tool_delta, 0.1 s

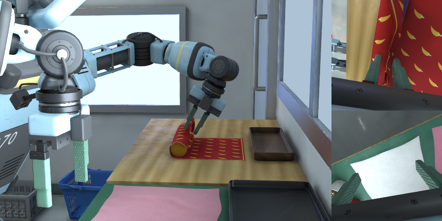R -163 254 753, 0 100 0, 29 0 96, 110. L 76 328 1510, -47 88 6, 87 48 -10, 24. Base. Camera 391, 0 18 98, 100 1 0

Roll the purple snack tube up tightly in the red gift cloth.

R500500500 L500493486489500500500 B500500500
